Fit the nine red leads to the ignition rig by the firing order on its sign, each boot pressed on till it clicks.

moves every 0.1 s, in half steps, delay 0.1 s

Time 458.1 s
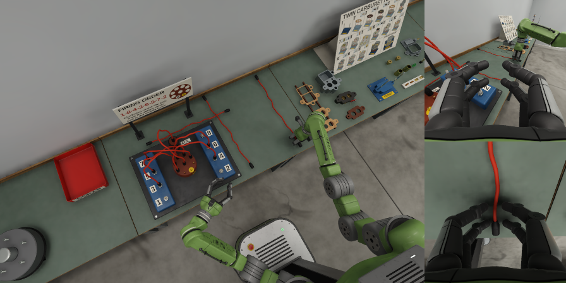C570 R631834373500600500589500546021t518481646i518519647m482521646r482482647e651777299 L526777298552518583585500447023t519519647i518481647m482480646r482519647e558792212

R502502499t500504500i500495500m500496500
Rt500505500i500495500m500496500r500506500
Ri500495500m500496500r500506500
Rt500504500i500495500m500496500r500506500
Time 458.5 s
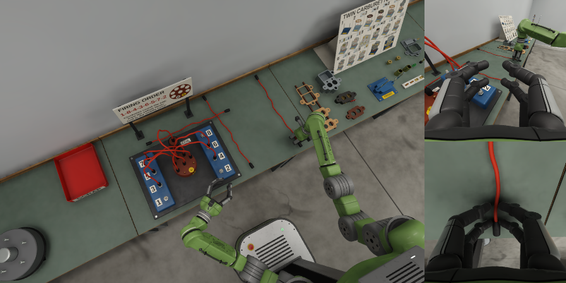C570 R631834373500600500589500546010t518487646i518513647m482517646r482487647e651777299 L526777298552518583585500447023t519519647i518481647m482480646r482519647e558792212

Rt500505500i500495500m500499500r500501500
Ri500495500m500501500
Rt500505500i500494500
Rt500506500i500493500
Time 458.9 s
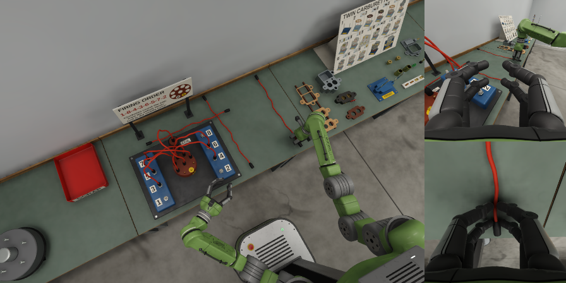C570 R631834373500600500589500546004t518490647i518510647m482517647r482488647e651777299 L526777298552518583585500447023t519519647i518481647m482480646r482519647e558792212

Rt500502499i500497499m500499500r500503499
Rt500511495i500484492m500485495r500515494
Rt500520489i500472484m500473488r500527486
Rt500526485i500464477m500466482r500533480
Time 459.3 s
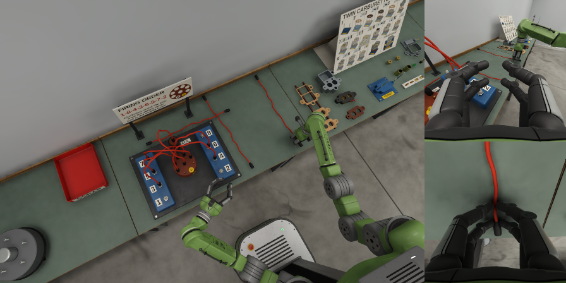C570 R631834374500600501589500546003t518491647i518509648m482515646r482490646e651777299 L526777298552518583585500447023t519519647i518481647m482480646r482519647e558792212

Rt500525486e497518507
Rm500469483e497518507
R501490497i500465478
R503460498501498502500
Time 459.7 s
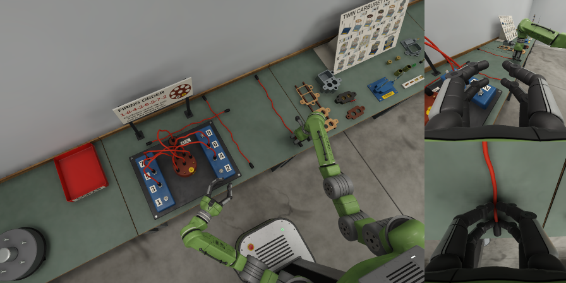C570 R631834373500600501589500546002t518491647i518509648m482514646r482492646e651779299 L526777298552518583585500447023t519519647i518481647m482480646r482519647e558792212

R504430499506494505500t500520490i500471484m500476488r500525487
R507418500511492512500t500513494i500480491m500485494r500516493
R508412502516488516500t500515493i500477489m500482492r500518491
R511408502518486519500t500518491i500474486m500479490r500522488
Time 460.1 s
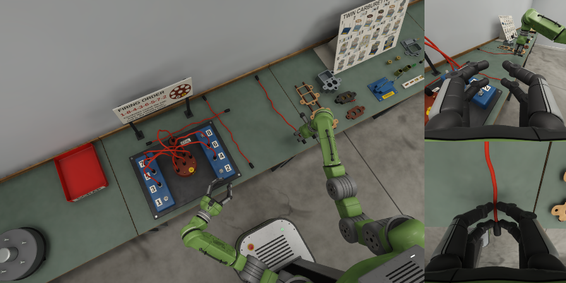C570 R632820374493600507587502550002t518491647i518509648m482514646r482491647e653775297 L526777298552518583585500447023t519519647i518481647m482480646r482519647e558792212

R512406504520484523500t500520490i500471484m500476488r500525486
R513406505523482523500t500522488i500468481m500473486r500528484
R512406507523482523500t500524487i500466479m500470484r500530482
R512408507523484523500t500525486i500465478m500469483r500532481
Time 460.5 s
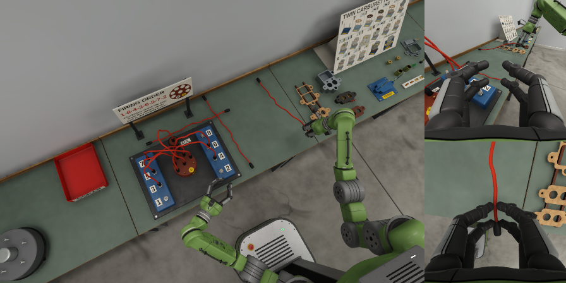C570 R634799376475595521579507562002t518491647i518509648m482514646r482491646e658771293 L526777298552518583585500447023t519519647i518481647m482480646r482519647e558792212

R513406505523484523500
R512406504521482524500r500531481
R511406505523482523500
R512406507523482523500
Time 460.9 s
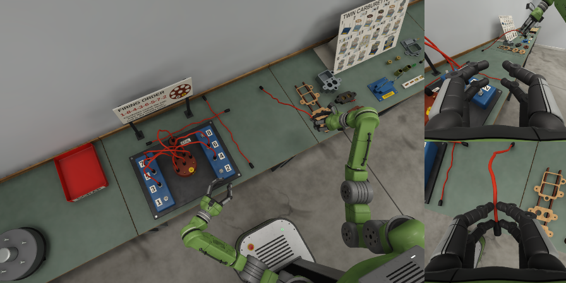C570 R636778378456584533568508573002t518491647i518509648m482514646r482492646e663766291 L526777298552518583585500447023t519519647i518481647m482480646r482519647e558792212

R512406507523482523500 L511504512t500505500i500495500m500495500r500505500
R512408507523484523500 L534512542502498499500t500509500i500491500m500492500r500509500
R511408505522484526500 L552518566503496498500m500492500
R509408506521482524500 L557522573503496498500
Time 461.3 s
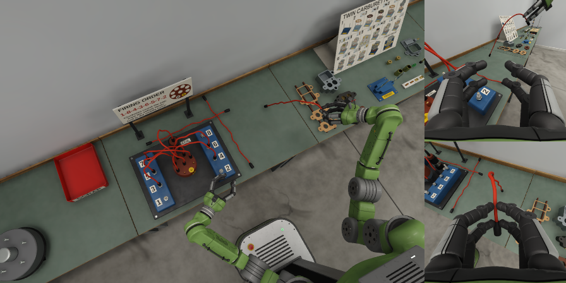C570 R637757380438568539557505582002t518491647i518509648m482514646r482492646e669761293 L531779305552517584585500448034t519526647i518476647m482476646r482524647e559793213

R502408506520480523500 L555522574504496499500
R486412505516478520500 L554522572506494498500
R471414503513474515500 L554522572
R454414500509470513500 L554522572503496498500
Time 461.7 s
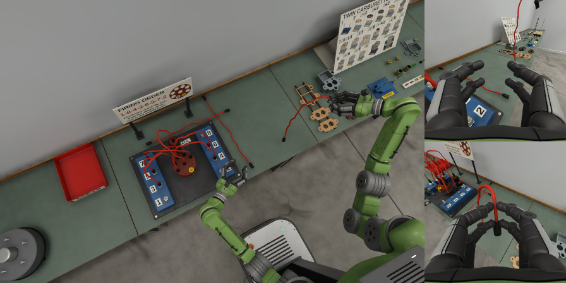C570 R636737381422552536542501591002t518491647i518509648m482514646r482492646e674753298 L543784321549514586587500450040t519528647i518472647m482472646r482528647e564797215

R442416501505468511500 L554522572505494497500
R437416499504468509500 L553522571
R438420498503470508500 L548518564504496499500
R444430497503474508500 L542516554504496499500
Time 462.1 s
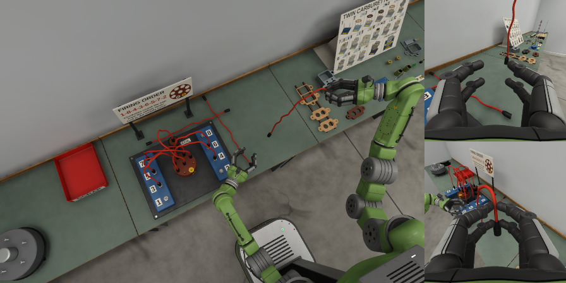C570 R623718382412545516519500598002t518491647i518509648m482514646r482492646e672738308 L555789338547511587588500452040t519528647i518472647m482472646r482528647e566798219

R456444496503478508500 L533514541503496498500
R471460496502486506500 L522506526
R483476497501492502500 L513502513
R492488496 L505500504
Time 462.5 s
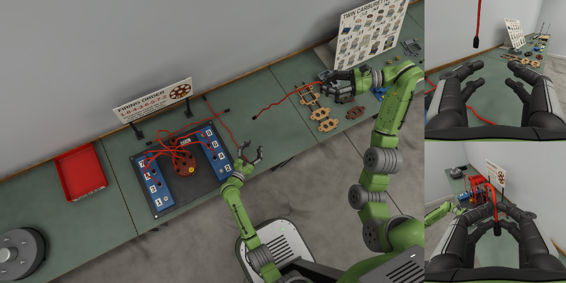C570 R614708381409541504504500600002t518491647i518509648m482514646r482492646e668725314 L561791347546509588589500454040t519528647i518472647m482472646r482528647e567799222

R497494495501500502500
hold
hold
hold
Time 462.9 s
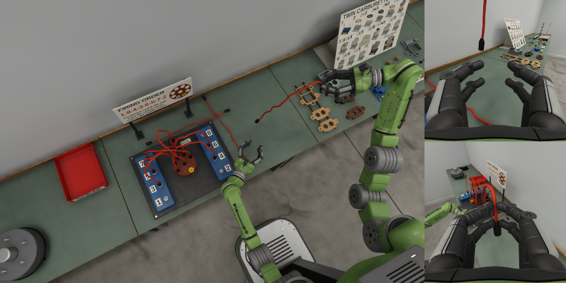C570 R614707381409541503503500600002t518491647i518509648m482514646r482492646e668724315 L562792347546509589589500454040t519528647i518472647m482472646r482528647e567799223

hold
hold
R497498495 L498498497
hold
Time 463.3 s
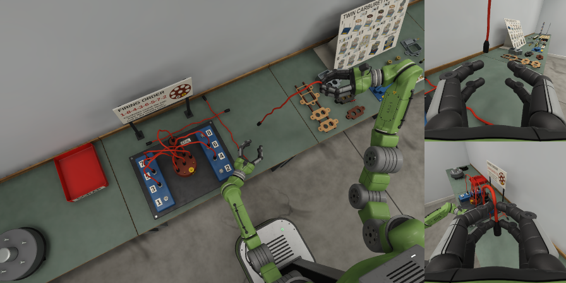C570 R614707381409541503503500600002t518491647i518509648m482514646r482492646e668724315 L562792347546509589589500454040t519528647i518472647m482472646r482528647e567799223

hold
hold
hold
hold
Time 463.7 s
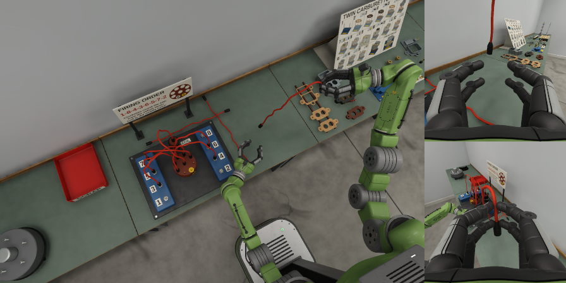C570 R613707381409541503503500600002t518491647i518509648m482514646r482492646e668724315 L562792347546509589589500454040t519528647i518472647m482472646r482528647e567799223

hold
hold
hold
hold
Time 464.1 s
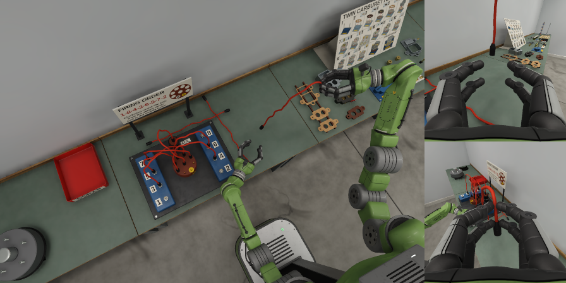C570 R613707381409541503503500600002t518491647i518509648m482514646r482492646e668724315 L562792347546509589589500454040t519528647i518472647m482472646r482528647e567799223

hold
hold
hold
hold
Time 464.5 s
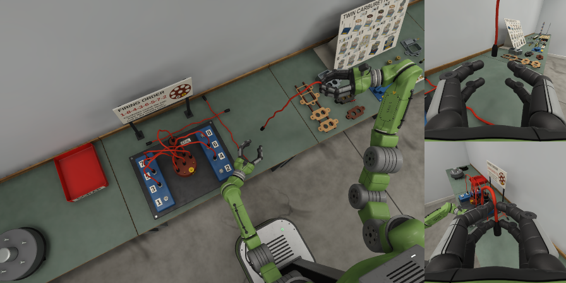C570 R613707381409541503503500600002t518491647i518509648m482514646r482492646e668724315 L562792347546509589589500454040t519528647i518472647m482472646r482528647e567799223

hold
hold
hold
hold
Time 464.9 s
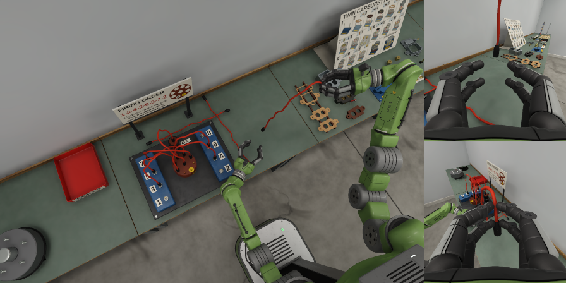C570 R613707381409541503503500600002t518491647i518509648m482514646r482492646e668724315 L562792347546509589589500454040t519528647i518472647m482472646r482528647e567799223

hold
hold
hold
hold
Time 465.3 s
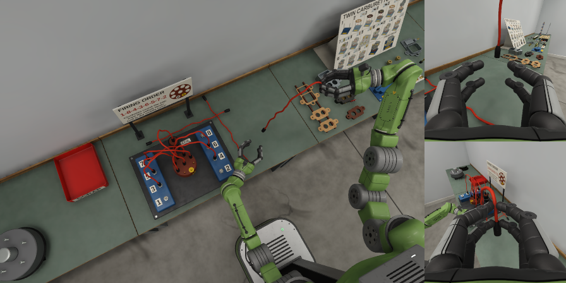C570 R613707381409541503503500600002t518491647i518509648m482514646r482492646e668724315 L562792347546509589589500454040t519528647i518472647m482472646r482528647e567799223

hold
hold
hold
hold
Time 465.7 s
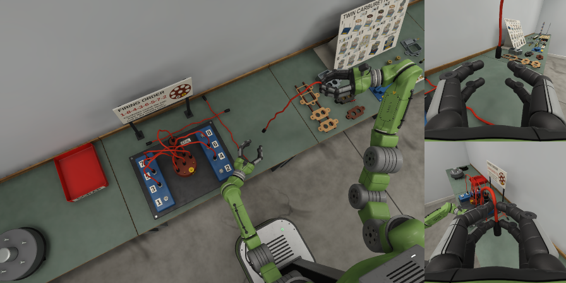C570 R613707381409541503503500600002t518491647i518509648m482514646r482492646e668724315 L562792347546509589589500454040t519528647i518472647m482472646r482528647e567799223

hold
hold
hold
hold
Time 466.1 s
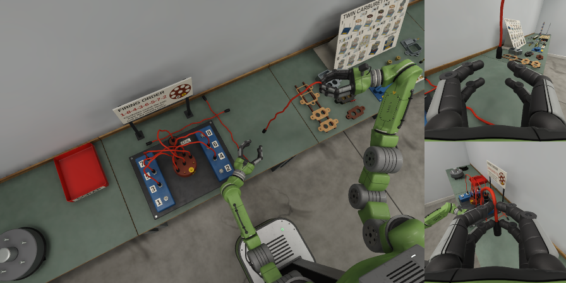C570 R613707381409541503503500600002t518491647i518509648m482514646r482492646e668724315 L562792347546509589589500454040t519528647i518472647m482472646r482528647e567799223

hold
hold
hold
L503494501t500499500i500501500r500499500
L519480521506500501500m500501500r500498500
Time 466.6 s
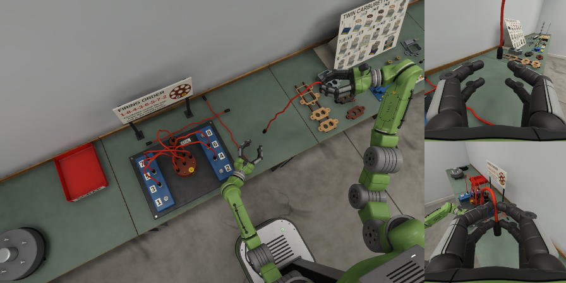C570 R613707381409541503503500600002t518491647i518509648m482514646r482492646e668724315 L562792347546509589589500454040t519528647i518472647m482472646r482528647e567799223

L534464542508500502500t500493498i500510498m500509498r500490497
L538462549508500502500t500498500i500502500m500502500r500497500
L535466544507500500500t500496499i500506499m500505499r500494499
L527474532507500500500t500489497i500515495m500515495r500484495
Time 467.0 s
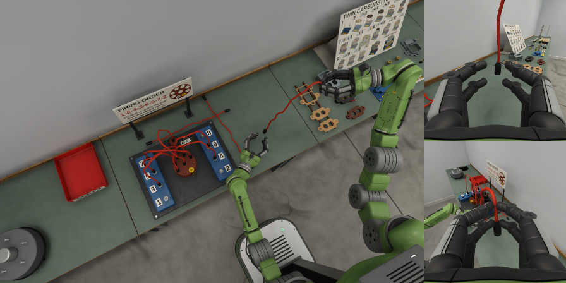C570 R613707381409541503503500600002t518491647i518509648m482514646r482492646e668724315 L569785356546505589589503454031t519524646i518477646m482476646r482522646e567798229

L518480519t500498500i500503500m500502500r500497500
L510490510t500502501i500496501m500497501r500505501
L502494503m500491503r500511503
hold
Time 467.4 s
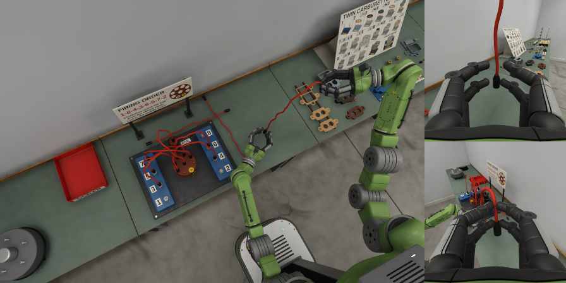C570 R613707381409541503503500600002t518491647i518509648m482514646r482492646e668724315 L572781361546503589589505454025t519522646i518480646m482480645r482519646e567796233

L501498497i500497501
hold
hold
L506500505t500498500i500503500m500502500r500498500
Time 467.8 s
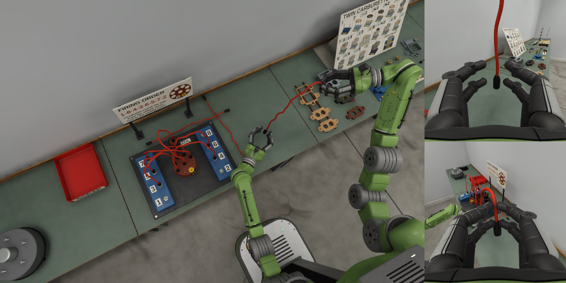C570 R613707381409541503503500600002t518491647i518509648m482514646r482492646e668724315 L573781361546503589589504454031t519523646i518476647m482476646r482524646e567796233

R499498496 L515500514498500501500t500496500i500505500m500504500r500495500
L515500514497500502500i500505500
L510500510t500496500i500505500m500504500r500495500
L505500507t500496500i500505500m500504500r500495500
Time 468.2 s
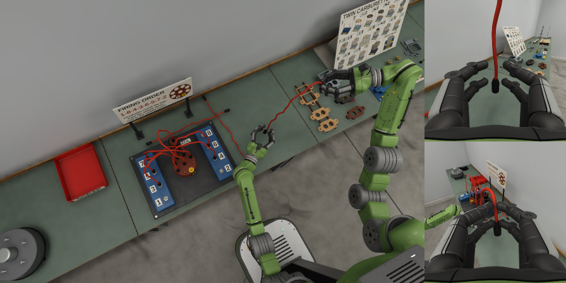C570 R614707381409541503503500600002t518491647i518509648m482514646r482492646e668724315 L575782364546504589589505454024t519520646i518480647m482479646r482520646e568795235

L502498503t500496500i500505500m500504500
Lt500496500i500505500m500504500r500495500
Lt500496500i500505500m500504500r500495500
Lt500496500i500505500m500504500r500495500
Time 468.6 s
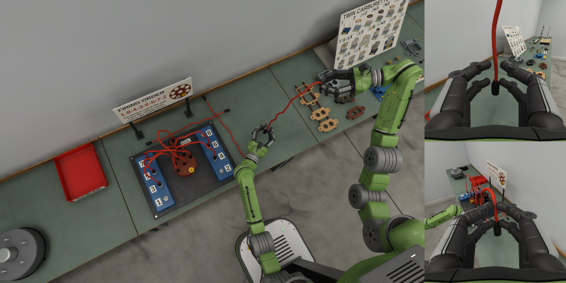C570 R613707381409541503503500600002t518491647i518509648m482514646r482492646e668724315 L576782365546504589589505454013t519515646i518486647m482484646r482515646e568795237

Lt500496500i500505500m500504500r500495500
Lt500496500i500505500m500504500r500495500
Lt500496500i500506500m500499500r500500499
Lt499496500i500506499r500500499
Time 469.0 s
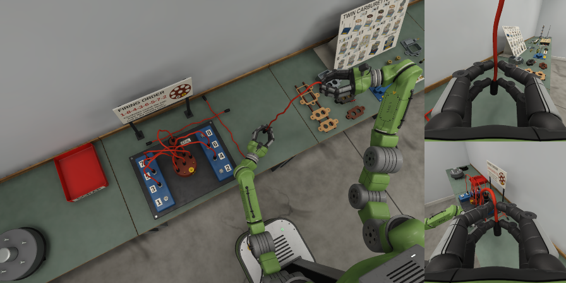C570 R613707381409541503503500600002t518491647i518509648m482514646r482492646e668724315 L576782365546504589589505454005t519511647i518490647m482486647r482512647e568795236

Lt500495500i500507499
Lt500494500i500508499
Lt500494497i500510496m500507498r500494498
Lt500486493i500521489m500518493r500483493
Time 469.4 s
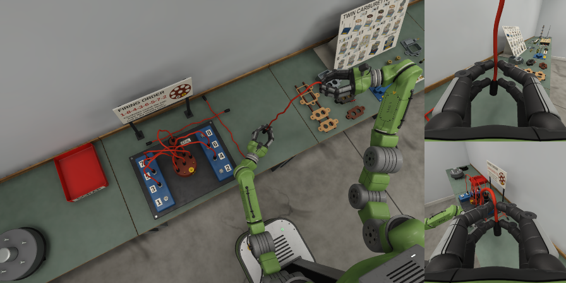C570 R613707381409541503503500600002t518491647i518509648m482514646r482492646e668724315 L576782365546504589589505454004t519511649i518491649m482484647r482512646e568795236

Li500521489r500483493
Lm500517493
Lt500485493i500522489r500483493
R494502492 L494496495t500484493i500523489m500517493
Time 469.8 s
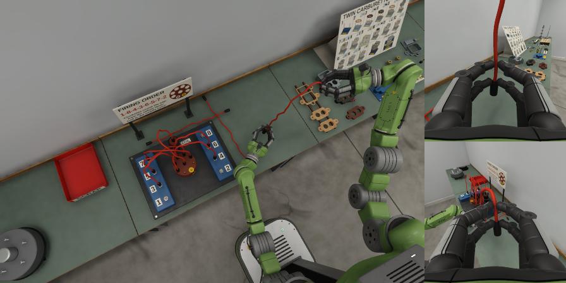C570 R613707381409541503503500600002t518491647i518509648m482514646r482492646e668724315 L576782365546504589589505454003t519511648i518491648m482487646r482510646e568795236

R472522473502504506500 L471492479496502501500i500523488m500518492r500482492
R450542452501508512500 L446486459492504503500t500483492i500524488m500519492r500481491
R436552437500510514500 L432482450489506502500i500525487
R432552432502510513500 L429480449488506503500t500480491i500528485m500523490r500477489
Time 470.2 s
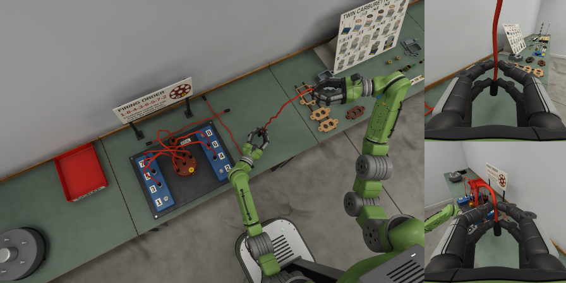C570 R606714375407535507508500600002t518491647i518509648m482514646r482492646e665735310 L568780360547509588588504452003t519511648i518491648m482487646r482510646e566794235

R432556432502508513500 L426480449488506503500t500478489i500531482m500525487r500474486
R432558435500508514500 L427482450488506503500t500476488i500534480m500528485r500472485
R433560437500506514500 L429482449489506505500t500474486i500536477m500531482r500469482
R436562437502504513500 L429480449491504504500i500537476r500469481
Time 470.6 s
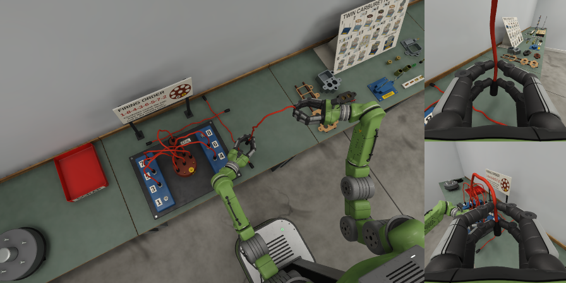C570 R591726361404525515516499599002t518491647i518509648m482514646r482492646e659756294 L552777349551518584585501448003t519510648i518491648m482488646r482510646e559791233

R438564441501498512500 L431482445492498503500
R438568445498490508500 L432482440494494502500
R441574448499480506500 L436480437497488499500
R443576452499472503500 L437480436500482500500
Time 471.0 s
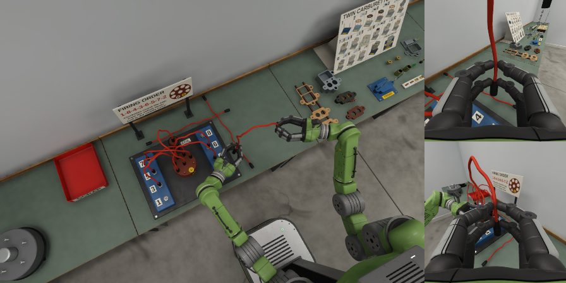C570 R577740349402518512512500599002t518491647i518509648m482514646r482492646e656771281 L536773336548523584587500450003t519510648i518491648m482488646r482510646e554788230

R445576455500468500500 L438480433502480499500
R445576455500466500500 L438480433503480498500
R446578457500468500500 L437482436504478499500
R445574458500470500500 L441486441503478501500
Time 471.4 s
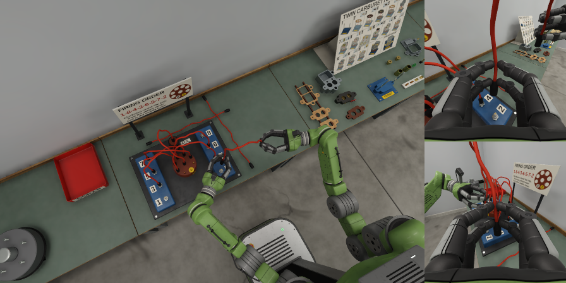C570 R564757338402517489489500599002t518491647i518509648m482514646r482492646e652777279 L522769322535521591593500464003t519510648i518491648m482488646r482510646e554789222

R447566461500478500500 L446494457502478499500
R449560467500486500500 L452504475502478499500
R452552472499496503500 L458516495503480501500
R453546477499504503500 L465528512501480502500
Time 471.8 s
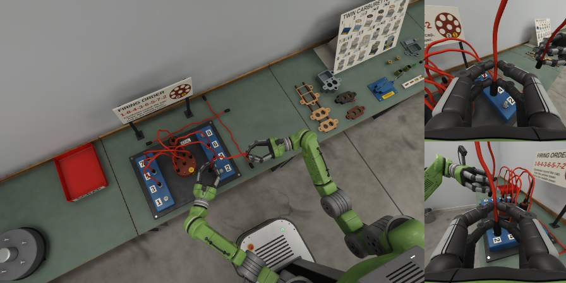C570 R552772330405517475474500597002t518491647i518509648m482514646r482492646e648781281 L509769314520519596598500480003t519510648i518491648m482488646r482510646e555790217

R454542478499510503500 L467534523500478500500
R455540480501512504500 L469536529502478499500
R456540482499512506500 L469536529503480501500
R454540483499512506500 L471538529501480502500
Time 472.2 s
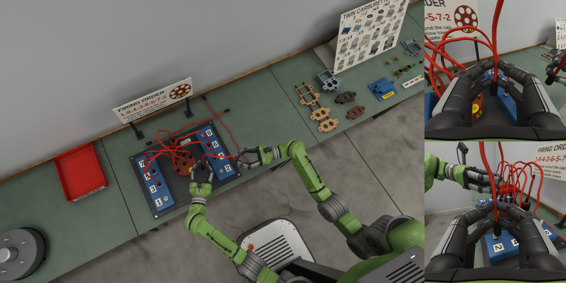C570 R541781326403513481481500598002t518491647i518509648m482514646r482492646e646786276 L501777320505519598600500495003t519510648i518491648m482488646r482510646e556793217

R454538483501514504500 L470538530501478502500
R456538482499514503500 L470536530501478502500
R460534484499512503500 L474532525500480500500
R467530486499508503500 L479528522502484499500
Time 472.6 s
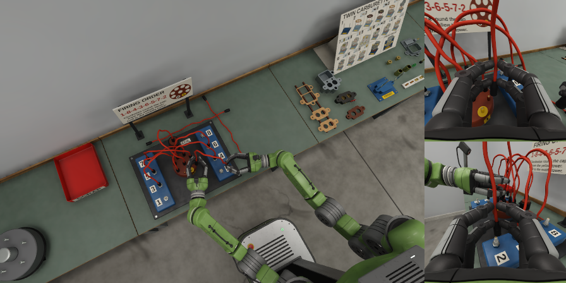C570 R530790323401511490490500600002t518491647i518509648m482514646r482492646e644790272 L493785326490518598599500510003t519510648i518491648m482488646r482510646e557795218

R476520490499506503500 L484520516501488502500
R486512493499506503500 L492512510501492502500
R494506495 L499506506500496500500
hold
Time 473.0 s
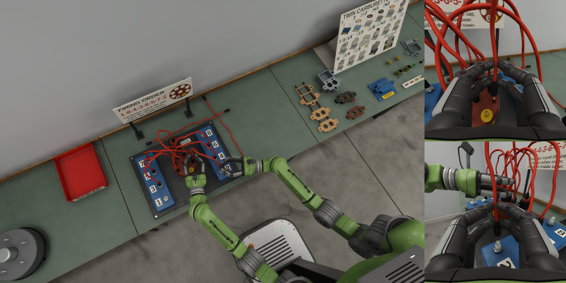C570 R525795321401509495495500600002t518491647i518509648m482514646r482492646e642792270 L489790330483517597598500518003t519510648i518491648m482488646r482510646e557797220

L502498499
R502498499
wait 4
R504498499
R506498501 L506496501
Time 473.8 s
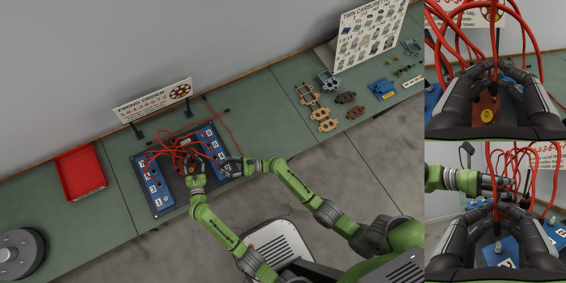C570 R525795321400509495495500600002t518491647i518509648m482514646r482492646e642792270 L489790330482518597598500518003t519510648i518491648m482488646r482510646e557797220

hold
hold
hold
R504510499 L504510499
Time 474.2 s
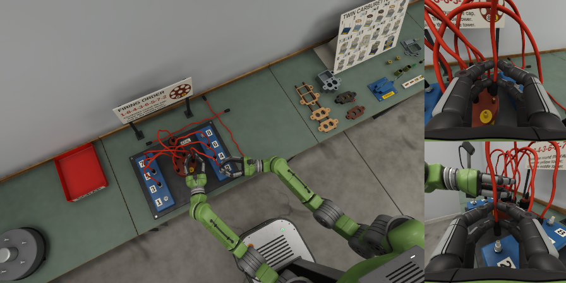C570 R525795321400509495495500600002t518491647i518509648m482514646r482492646e643792270 L490790330482518597598500518003t519510648i518491648m482488646r482510646e557796220

R507520500 L506520501
R506522501 L505522504501498502500
R504520499 L504520502
R504520499 L504520499500500500500
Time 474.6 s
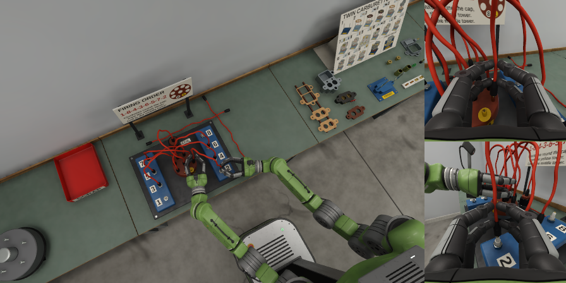C570 R526799321400509495495500600002t518491647i518509648m482514646r482492646e643794270 L490794331482517597598500519003t519510648i518491648m482488646r482510646e558798219

R504520499502500499500 L502516496
R503516501 L501516494
R503516501 L503518493
R504514502 L503516493
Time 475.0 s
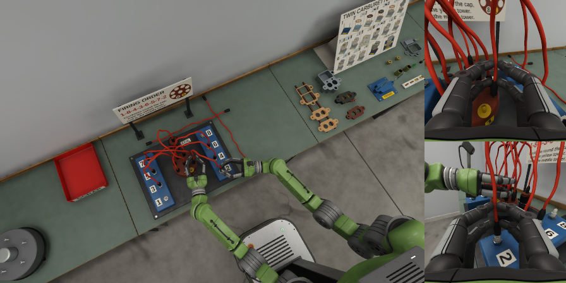C570 R526802321400508495495500600002t518491647i518509648m482514646r482492646e643795270 L490797330482516597598500518003t519510648i518491648m482488646r482510646e559799219

R504512502 L502518496
Lr500469482
R503508501
hold
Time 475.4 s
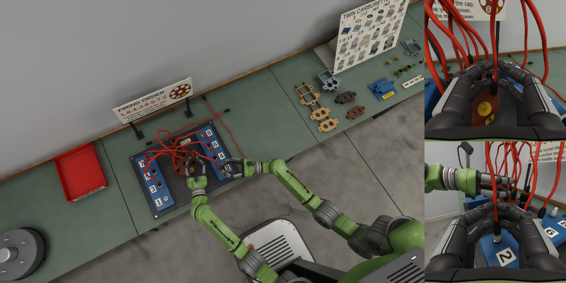C570 R526803322400508495495500600002t518491647i518509648m482514646r482492646e643795270 L490798330482516597598501518003t519510648i518491648m482488646r482510646e559799219

hold
R503520501t500534478i500454464m500457470r500542468 L502524496t500465477i500547462m500543469r500458469
R503532501t500538472i500449455m500452462r500547459 L502536496t500461472i500552454m500548462r500453461
R503540501i500449454 L502546496t500461471i500552452m500548461r500453460
R503540501r500547458 L502552496r500453460
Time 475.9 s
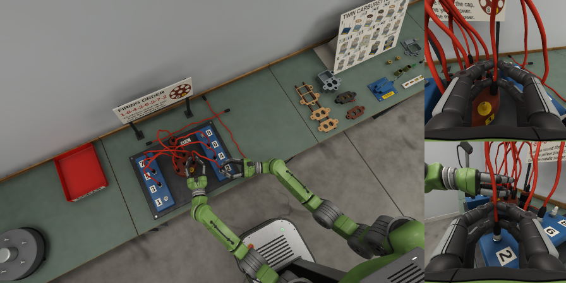C570 R526805322400507495495499600001t518492647i518509648m482513646r482492646e643796270 L490798330482515597598501519002t519510647i518491648m482488646r482509646e559800219

R501542502 L501554497
R501544502m500452461
hold
hold
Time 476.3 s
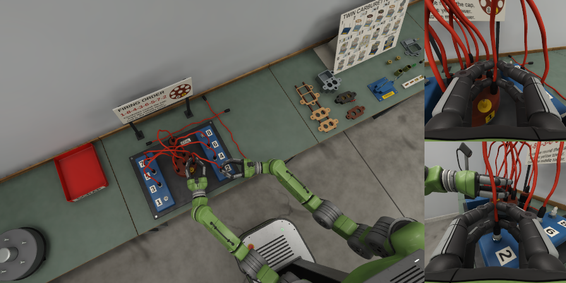C570 R526805322400506495495498600001t518492647i518509648m482513646r482492646e642796271 L490799329481513597598502519002t519509647i518491648m482488646r482509645e559801218

R501526502 L501528502
R501510502 L501512502
R501502502 L502502503
R503496501t500538472m500452462 L501496502
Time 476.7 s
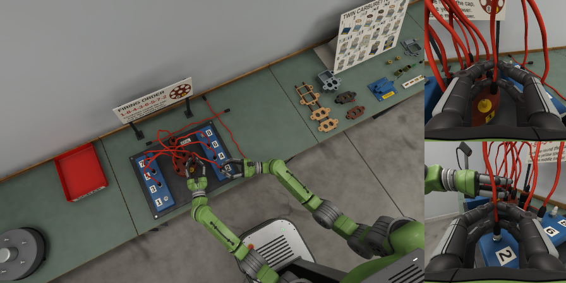C570 R526805322400507495495499600001t518492647i518509648m482513646r482492646e643796270 L490799329482515597598501519002t519509647i518491648m482488646r482509645e559800218

R504494499 L503494501
hold
R504494499
hold
